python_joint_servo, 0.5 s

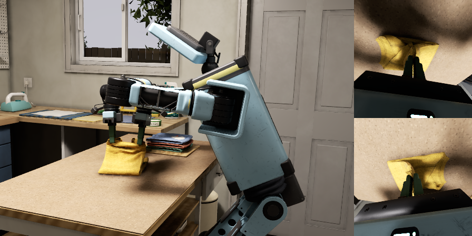R joints 112 13 -81 81 94 -90 -115, 515 9 956, -10 17 -98, 4 -98 -18, 6. L joints 124 10 -95 109 93 -95 100, 394 10 956, 9 17 -98, -4 99 17, 5. Torso joints 412. Base. Camera 9 1468 1291, 15 -98 -15, -99 -16 3
right.servo_j([1.953, 0.227, -1.418, 1.421, 1.640, -1.571, -2.002])
right.gripper.move(0.006)
left.servo_j([2.165, 0.178, -1.652, 1.910, 1.621, -1.654, 1.749])
left.gripper.move(0.005)
torso.move(0.412)
base.move(0.000, 0.000, 0.000)

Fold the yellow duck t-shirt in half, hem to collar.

right.servo_j([1.953, 0.226, -1.418, 1.423, 1.639, -1.571, -2.000])
left.servo_j([2.165, 0.180, -1.652, 1.913, 1.622, -1.653, 1.751])
left.gripper.move(0.006)
base.move(0.001, -0.015, -0.001)
